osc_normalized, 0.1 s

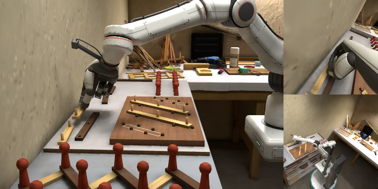R 805 178 44, 37 8 -93, 22 -98 0, 0, tips 25 54 154, 26 78 156, 9 62 95, -14 58 84, -30 58 76. Base. Camera 543 1243 363, 5 -97 -25, -100 -5 -1

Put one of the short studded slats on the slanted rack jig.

[-0.075, 0.067, 0.057, -0.007, -0.007, 0.108, 1.00, 0.000, 0.000, 0.000, 0.000, -0.006, -0.002, 0.000, 0.003, -0.011, -0.003, 0.002, -0.007, -0.001, 0.003, -0.008, 0.000, 0.000, 0.000]
